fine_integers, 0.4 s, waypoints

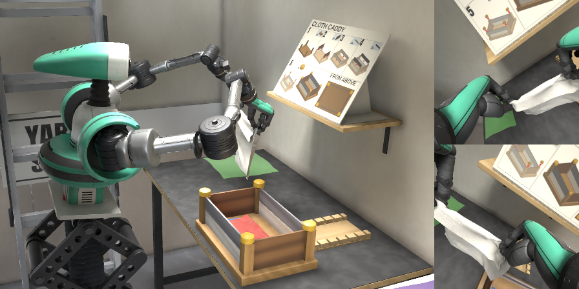R 573 -64 1112, -1 12 -99, 100 -1 -2, 0, tips 18 41 122, 24 47 125, 6 44 123, -10 43 56, -22 42 51. L 572 103 1150, -1 -6 -100, -100 -1 1, 0, tips 14 -39 125, 24 -49 125, 7 -51 127, -10 -43 56, -22 -42 51. Base. Camera -215 -1569 1660, 37 87 -34, 92 -38 2
57261,-6395,111243,-21602,-21460,-1116,0,1803,4071,12191,2384,4692,12463,579,4385,12333,-1013,4266,5565,-2190,4191,5078,57186,10293,115039,21984,-21747,554,0,1358,-3935,12533,2365,-4931,12543,685,-5149,12672,-1038,-4273,5588,-2189,-4157,5093,0,0,0

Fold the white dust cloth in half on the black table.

55620,-9696,111969,-22056,-21328,-1429,0,2033,7103,10514,1686,2902,11545,380,2958,11340,-1018,4259,5579,-2132,4132,5137,55408,6902,115856,21796,-22055,605,0,2041,-8303,9999,1729,-2883,11491,340,-2921,11229,-1060,-4293,5575,-2143,-4158,5077,-11,7,8
